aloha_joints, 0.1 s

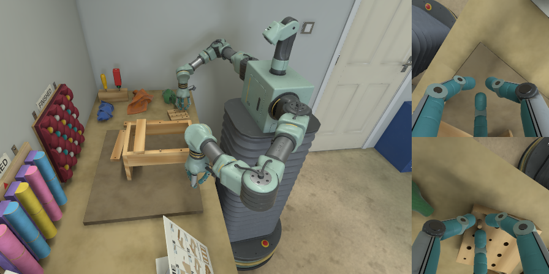R joints 84 87 -112 105 -119 74 94, 329 -524 46, 0 0 -100, 7 100 0, 18, tips 0 -17 147, 15 8 147, -15 9 146. L joints 87 51 -92 125 -128 106 105, 400 220 165, 0 0 -100, 43 90 0, 18, tips 0 17 147, 14 -9 147, -15 -8 147. Torso joints 426. Base. Camera 555 828 900, -22 -75 -63, -97 24 6
[1.513, 0.886, -1.600, 2.185, -2.234, 1.856, 1.833, 0.13, 0.000, 0.017, 0.147, 0.014, -0.009, 0.147, -0.015, -0.008, 0.147, 1.459, 1.519, -1.952, 1.837, -2.080, 1.293, 1.640, 0.13, 0.000, -0.017, 0.147, 0.015, 0.008, 0.147, -0.015, 0.009, 0.146, 0.426, 0.000, 0.000, 0.000]

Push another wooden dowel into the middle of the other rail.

[1.513, 0.886, -1.600, 2.185, -2.234, 1.856, 1.833, 0.13, 0.000, 0.017, 0.147, 0.014, -0.009, 0.147, -0.015, -0.008, 0.147, 1.459, 1.520, -1.952, 1.837, -2.080, 1.293, 1.639, 0.09, 0.000, -0.013, 0.147, 0.011, 0.006, 0.147, -0.012, 0.007, 0.147, 0.426, 0.000, 0.000, 0.000]
